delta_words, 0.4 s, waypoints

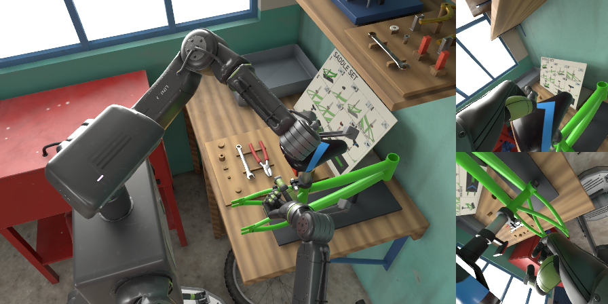R 81 835 613, -41 -10 90, -7 99 8, 8, tips 17 31 106, 18 63 108, 7 43 74, -10 40 66, -22 39 59. L 176 727 660, 22 95 21, -3 22 -97, 0, tips 36 -81 86, 17 -51 125, 6 -43 77, -10 -40 67, -22 -38 60. Base. Camera 1898, -4 75 66, 100 5 0

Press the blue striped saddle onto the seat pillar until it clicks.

R right 0 tipaway 0 open 1t500501500i500500500m500500500r500500500l500501500 L right 3 down 13 tipaway 0t490537496i497500499m500499497r500499500l500500501 B500500500
